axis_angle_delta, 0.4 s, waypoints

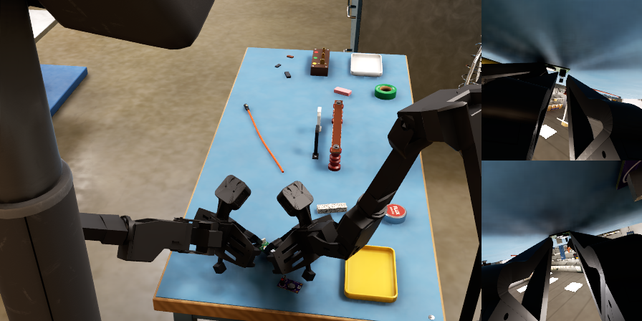R 400 -185 815, 61 55 -56, -67 74 0, 24. L 413 -153 821, 54 -64 -55, 77 64 0, 12. Camera -474 -111 1595, 83 -2 -56, -3 -100 -2

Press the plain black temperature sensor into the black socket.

right position: 0.0 0.0 0.0; rotation: -0.40 0.87 -0.28 0.2; gripper: 2.0
left position: 0.1 -0.1 0.4; rotation: -0.64 0.05 0.77 0.8; gripper: 1.3
